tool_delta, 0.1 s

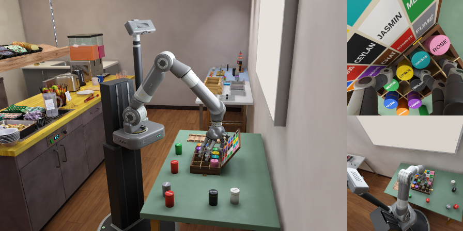R 228 790 1581, -2 100 -1, -83 -2 -55, 37, tips 0 -32 176, 30 94 176, 0 29 178, -30 95 177. Base. Camera 864, -1 33 95, 100 3 0

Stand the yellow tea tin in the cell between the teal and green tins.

R499500501500500500488t500502499i500501500m500496499r500500500 B500500500
